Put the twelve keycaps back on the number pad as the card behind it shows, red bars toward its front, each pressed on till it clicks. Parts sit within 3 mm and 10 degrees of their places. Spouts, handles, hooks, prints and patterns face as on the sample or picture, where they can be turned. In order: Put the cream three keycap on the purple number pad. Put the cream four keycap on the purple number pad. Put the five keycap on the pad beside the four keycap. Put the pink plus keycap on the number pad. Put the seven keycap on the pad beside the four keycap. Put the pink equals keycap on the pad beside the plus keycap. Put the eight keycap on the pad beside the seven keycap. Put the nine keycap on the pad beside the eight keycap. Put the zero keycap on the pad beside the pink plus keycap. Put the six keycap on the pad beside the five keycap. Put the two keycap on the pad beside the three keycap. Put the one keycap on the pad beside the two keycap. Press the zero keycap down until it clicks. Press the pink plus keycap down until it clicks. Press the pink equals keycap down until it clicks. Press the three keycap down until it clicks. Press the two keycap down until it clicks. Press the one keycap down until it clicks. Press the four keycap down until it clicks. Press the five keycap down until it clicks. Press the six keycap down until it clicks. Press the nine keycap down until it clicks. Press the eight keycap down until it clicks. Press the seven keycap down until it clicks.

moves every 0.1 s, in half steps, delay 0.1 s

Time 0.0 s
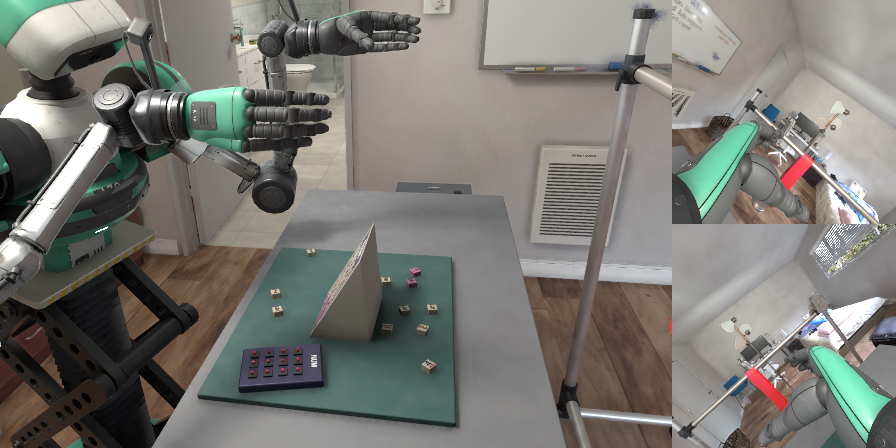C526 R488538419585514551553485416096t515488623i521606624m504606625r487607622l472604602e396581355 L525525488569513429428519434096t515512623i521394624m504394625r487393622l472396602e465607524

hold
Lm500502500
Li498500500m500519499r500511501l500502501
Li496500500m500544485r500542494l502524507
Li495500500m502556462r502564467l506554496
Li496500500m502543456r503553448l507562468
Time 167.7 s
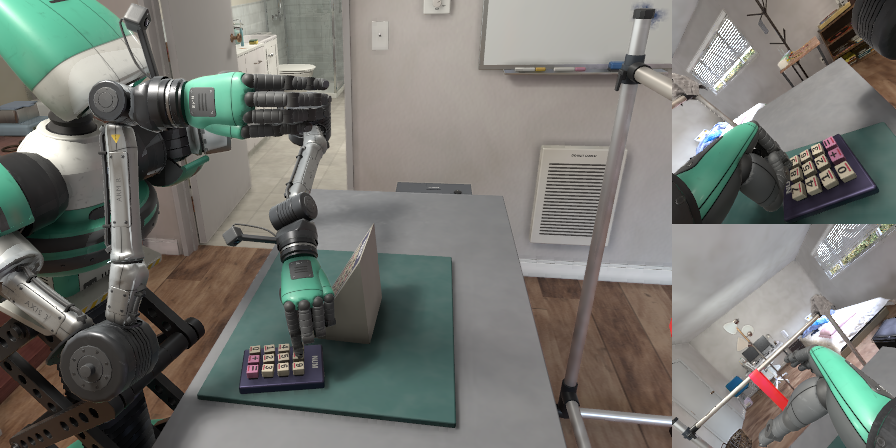C526 R488534419585513551553485417096t515488623i521606624m504606625r487607622l472604602e422613389 L482628410504596471486529595000t521456580i517452625m506457574r490460566l478461559e485571529

L499516516
L500528506
L500534500
L500542502
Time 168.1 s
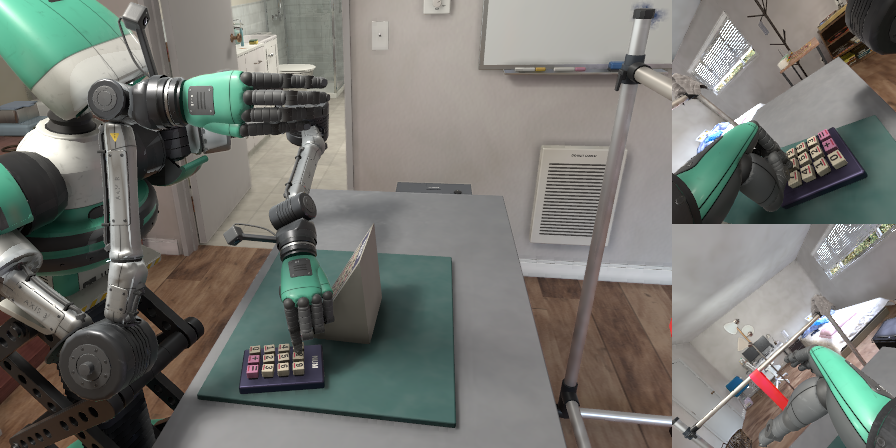C526 R487534420585513551553485417096t515488623i521606624m504606625r487607622l472604602e422612389 L482630413505595470486531594000t521456580i517453624m506457574r490460566l478461559e484573533

L502546502
L502542502
L502520500
L502496502
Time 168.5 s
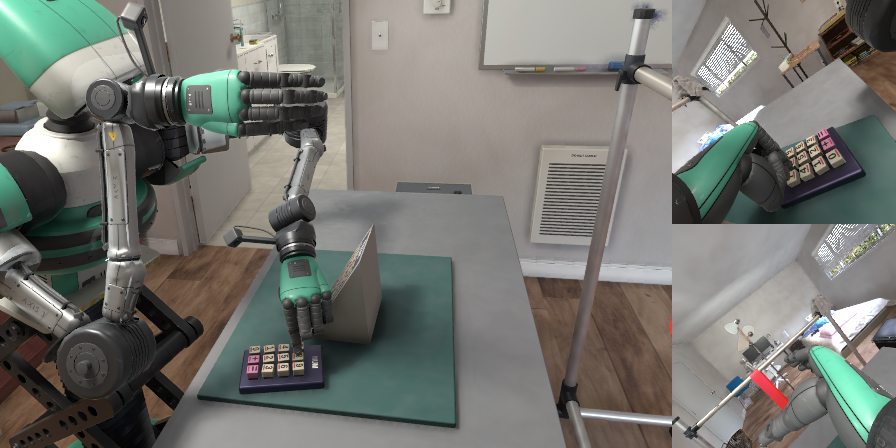C526 R487534420585513551553485417096t515488623i521606624m504606625r487607622l472604602e422613389 L481630413505595468487532594000t521456580i517452625m506457574r490460566l478461559e484574533

L501486510
L501482520
L496490528e492484524
L496502528
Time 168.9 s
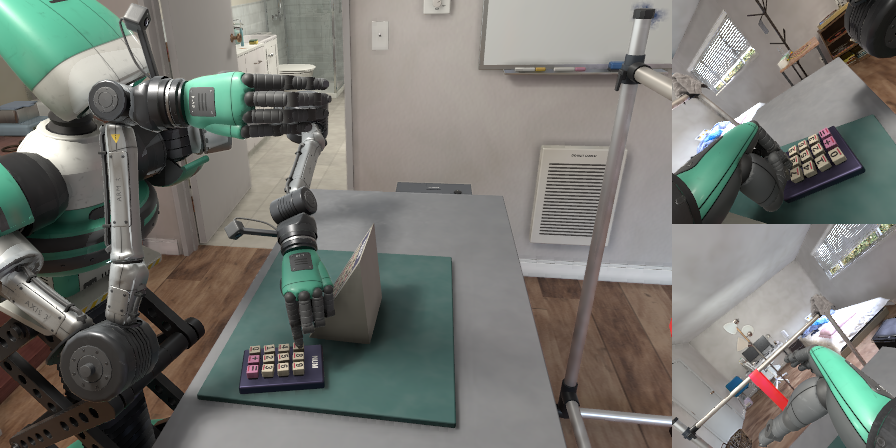C526 R488534419585513551553485416096t515488623i521606624m504606625r487607622l472604602e422612389 L482628416504596471486529595000t521456580i517452625m506457574r490460566l478461559e484572535

L499516516
L500528506
L500534500
L500542502
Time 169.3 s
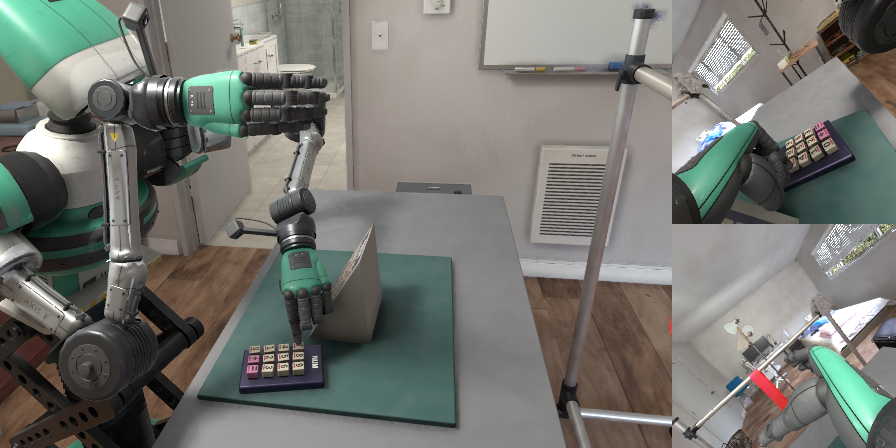C526 R487534420585513551553485417096t515488623i521606624m504606625r487607622l472604602e422612389 L481630418505595470487531594000t521456580i517453624m506457574r490460566l478461559e482572538

L502546502
L502542502
L502520500
L504496498
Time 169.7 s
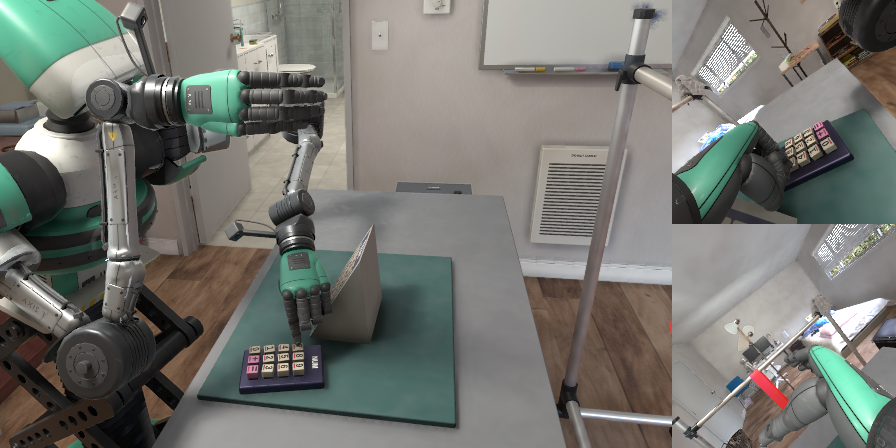C526 R487534420585513551553485417096t515488623i521606624m504606625r487607622l472604602e422613389 L481630419505595468487532594000t521456580i517452625m506457574r490460566l478461559e482573539

L502482498
L500474498
L498478500
hold
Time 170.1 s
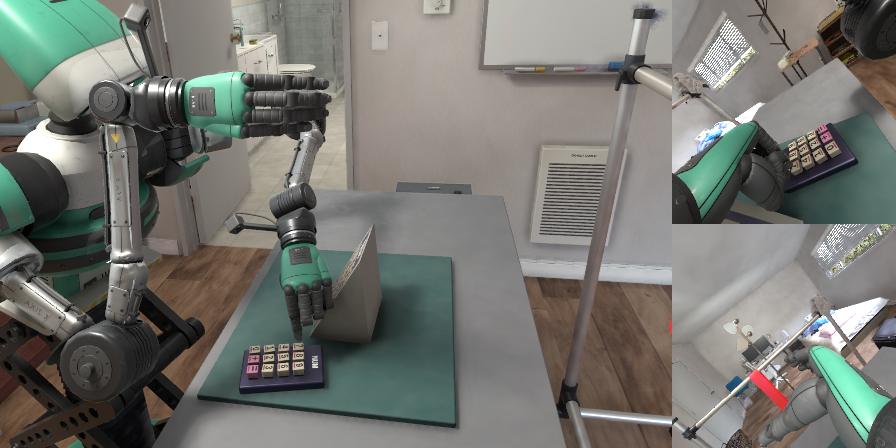C526 R488534419585513551553485416096t515488623i521606624m504606625r487607622l472604602e422612389 L481627418504596471486529595000t521456580i517452625m506457574r490460566l478461559e483571539

hold
hold
hold
hold
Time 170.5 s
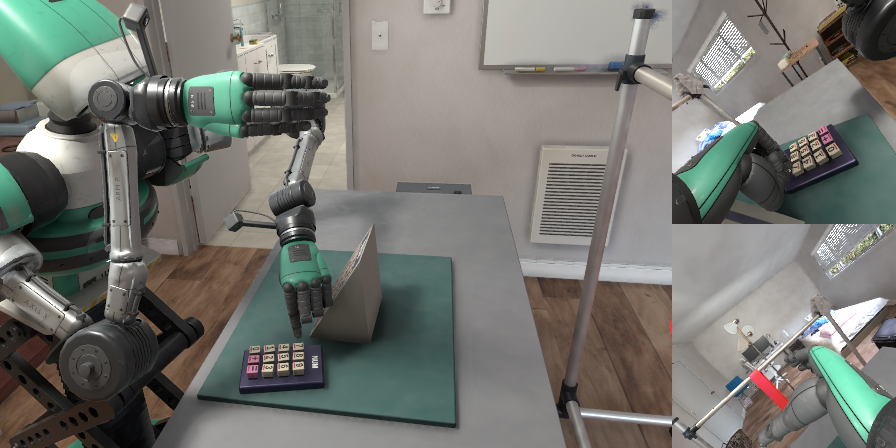C526 R488534419585513551553485416096t515488623i521606624m504606625r487607622l472604602e422612389 L481626418504596471486529595000t521456580i517452625m506457574r490460566l478461559e482570539

L498494506
L493490510
L487480517
L482472527
L475460536e481478539
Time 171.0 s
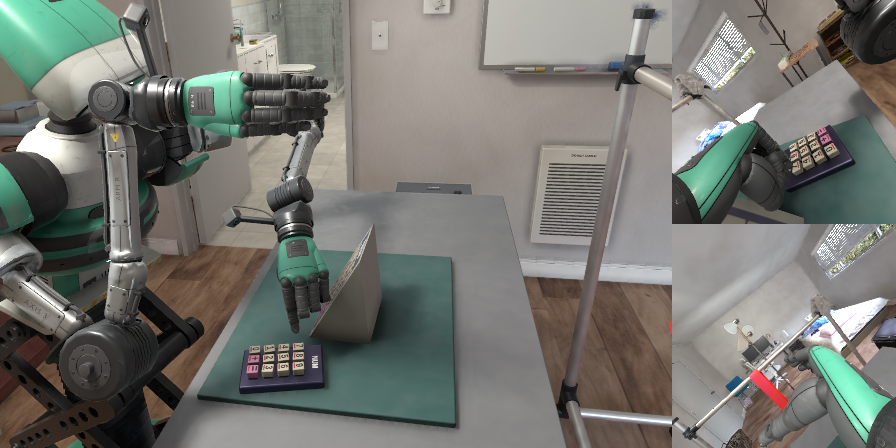C526 R488534419585513551553485416096t515488623i521606624m504606625r487607622l472604602e422612389 L480624420504596471486529595000t521456580i517452625m506457574r490460566l478461559e482569541

L471452542e477476546
L469450544e473480544
L471458540500500502500e475490544
L478464531e478488533
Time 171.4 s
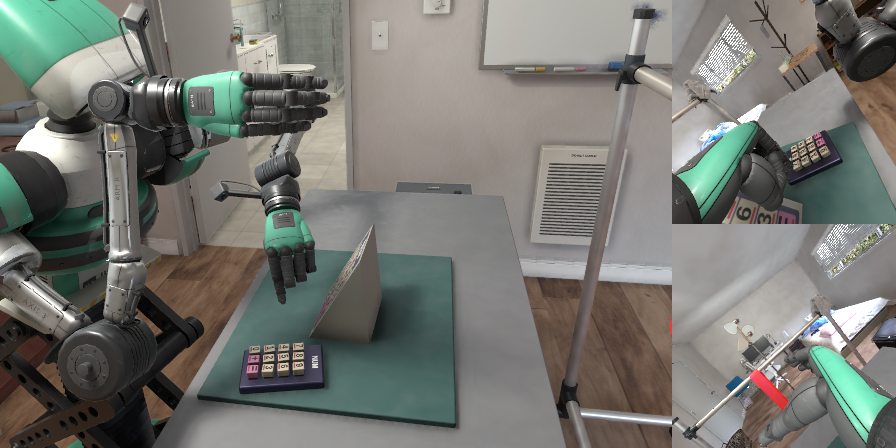C526 R488534419585513551553485416096t515488623i521606624m504606625r487607622l472604602e422612389 L474615429505596471486529595000t521456580i517452625m506457574r490460566l478461559e477566550

L484478523
L491480513
L491494509
L496494504
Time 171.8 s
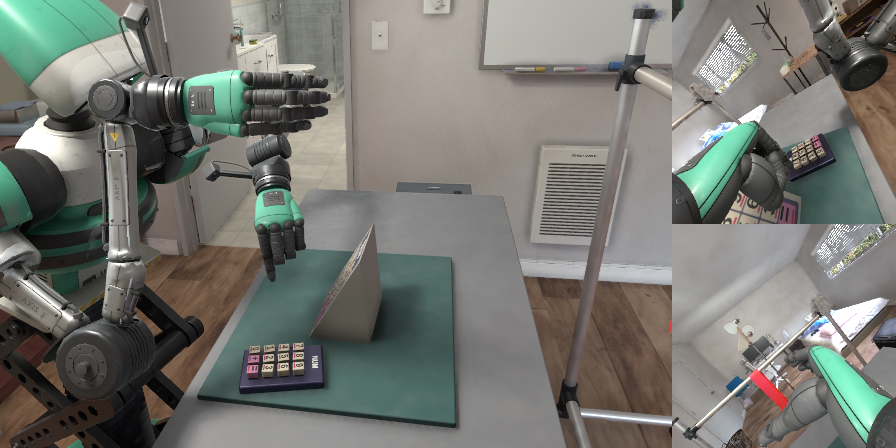C526 R488534419585513551553485416096t515488623i521606624m504606625r487607622l472604602e421612389 L471610434504596471486530594000t521456580i517452625m506457574r490460566l478461559e473564556

hold
hold
hold
hold
Lt500500502i500497501m500500501
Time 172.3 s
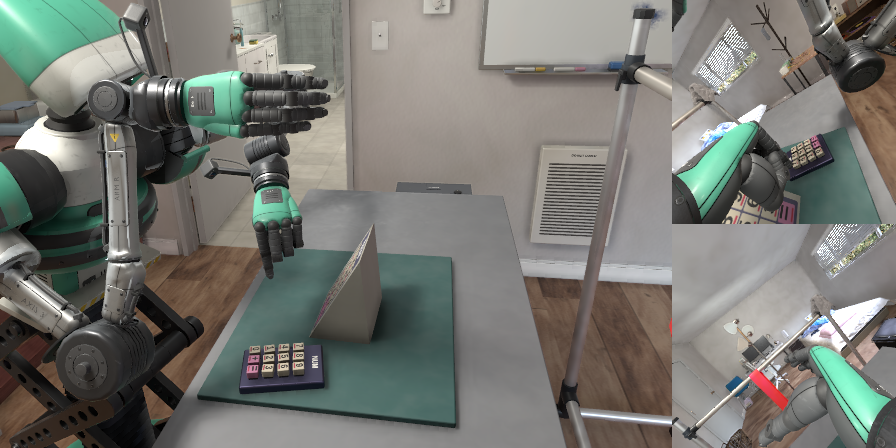C526 R487534419585513551553485416096t515488623i521606624m504606625r487607622l472604602e421612389 L470609435504596471486529595000t521456580i517452625m506457574r490460566l478461559e473564556

Lt499502518i499483504m500499512r500501504l500501501
Lt496519538i500462504m499489532r499499524l501503514
Lt495542541i502452500m498460547r498473550l499490539
Lt495552525i504464497m498441538r498446551l494457547
Lt498538508i504476495m499448519r498435530l493437530
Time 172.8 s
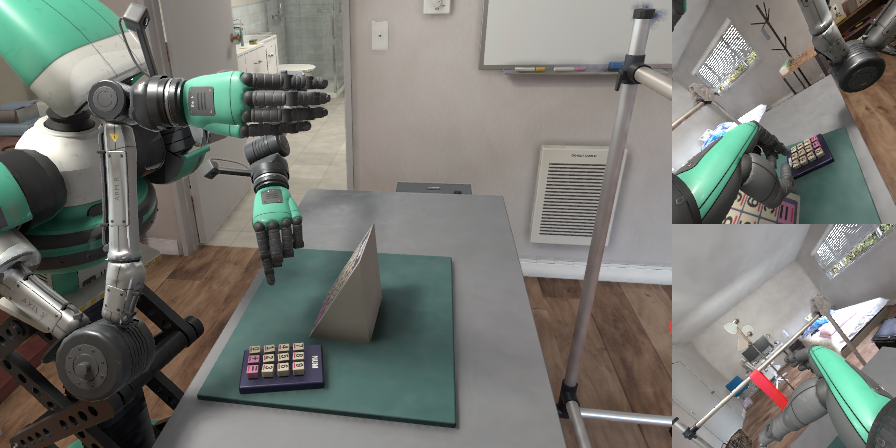C526 R488534419585513551553485416096t515488623i521606624m504606625r487607622l472604602e421612389 L470609435504596471486529595023t518471616i517418629m505447606r489459592l478465575e473564556

Lt499520499m500475503r499455507l495444506
Lt499508498m500490499l500475496
Lm500496500r500493499l501490496
Ll500495497
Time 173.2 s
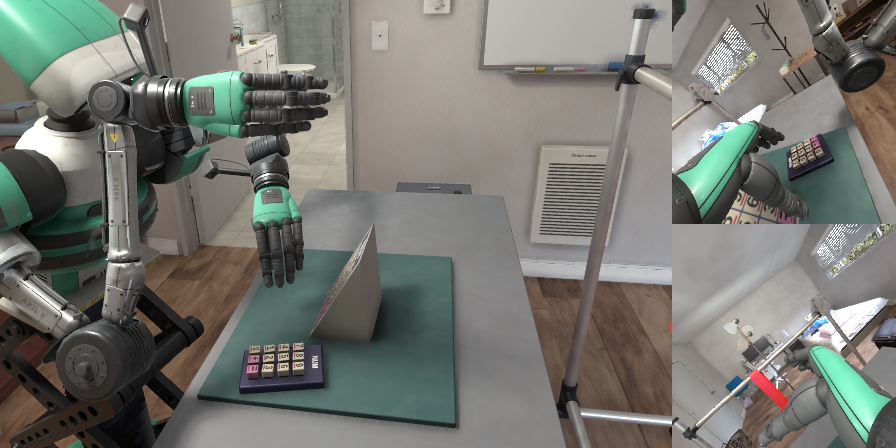C526 R488534419585513551553485416096t515488623i521606624m504606625r487607622l472604602e421612389 L470609435504596471486529595096t515510624i521398626m504397625r487396622l472400605e473564556

Lt500501500
hold
hold
hold
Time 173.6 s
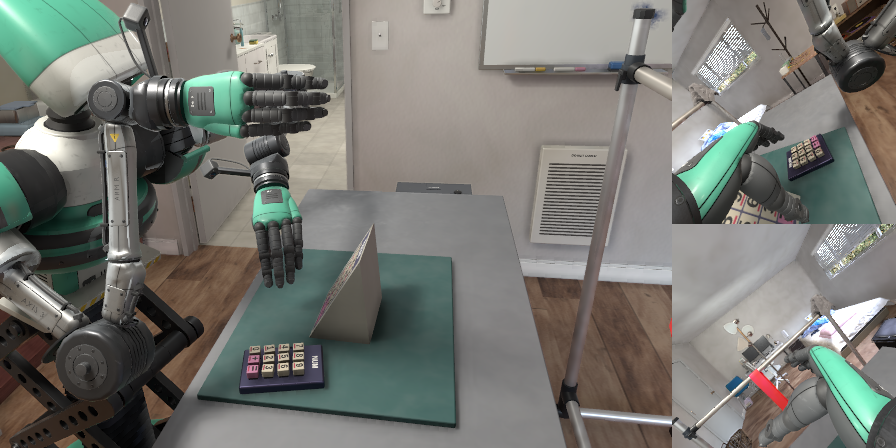C526 R488534419585513551553485416096t515488623i521606624m504606625r487607622l472604602e421612389 L470609435504596471486529595096t515512623i521398625m504394625r487393622l472398603e473564556

hold
hold
hold
hold
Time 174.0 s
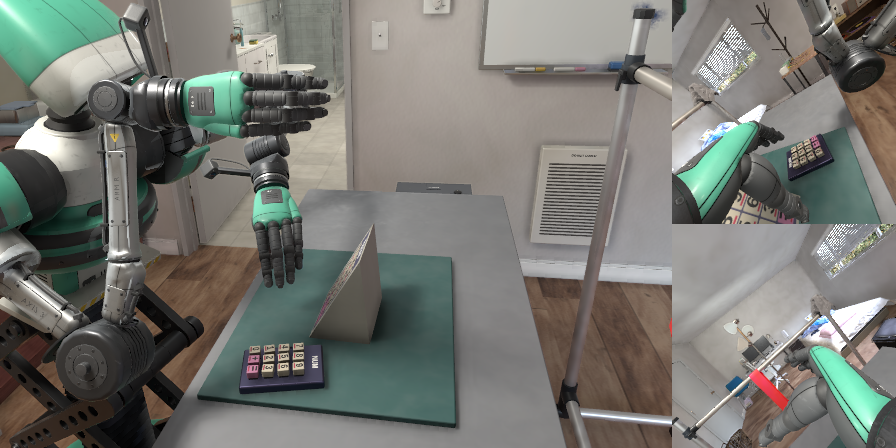C526 R488534419585513551553485416096t515488623i521606624m504606625r487607622l472604602e421612389 L470609435504596471486529595096t515512623i521398625m504394625r487393622l472397603e473564556

hold
hold
hold
hold
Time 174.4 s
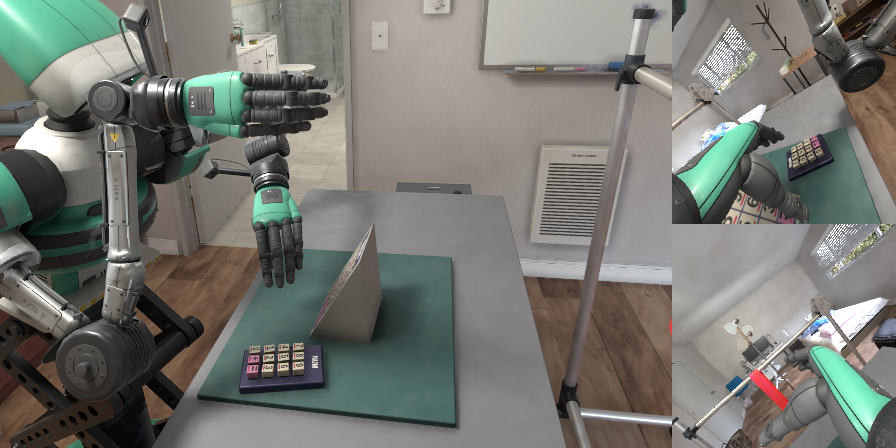C526 R488534419585513551553485416096t515488623i521606624m504606625r487607622l472604602e421612389 L470609435504596471486529595096t515512623i521398625m504394625r487393622l472397603e473564556

done
